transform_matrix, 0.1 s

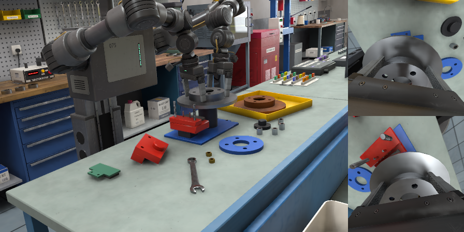R 407 96 143, 4 8 -100, -92 38 0, 110. L 447 196 143, -5 -14 -99, 93 -37 0, 110. Base. Camera 1210 -950 459, -63 72 -29, 76 64 -7
right matrix: -0.381 -0.924 0.039 0.407 -0.920 0.383 0.085 0.096 -0.093 -0.004 -0.996 0.143; gripper: 0.110
left matrix: 0.363 0.930 -0.052 0.447 0.920 -0.367 -0.142 0.196 -0.151 0.004 -0.989 0.143; gripper: 0.110
base: 0.000 0.000 0.000

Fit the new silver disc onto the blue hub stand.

right matrix: -0.378 -0.924 0.064 0.408 -0.913 0.383 0.138 0.107 -0.152 -0.007 -0.988 0.143
left matrix: 0.376 0.924 -0.067 0.441 0.905 -0.382 -0.189 0.184 -0.200 0.010 -0.980 0.142
base: 0.000 0.000 0.001
